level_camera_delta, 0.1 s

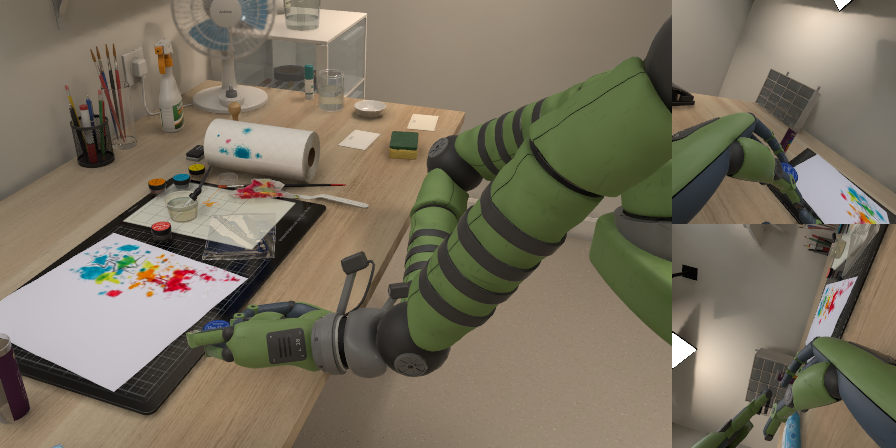R -100 548 668, -67 -31 -67, -72 7 69, 32, tips 16 7 146, 15 73 143, 6 34 79. L -137 518 640, -58 46 67, 80 19 57, 22, tips 16 -15 147, 15 -67 144, 7 -37 68. Camera 646, 0 50 87, 100 -1 0

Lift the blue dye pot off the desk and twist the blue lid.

R481493481499500502497t499503501i500497500m500500499 L500500500500500500485t501493500i501511497m500501498
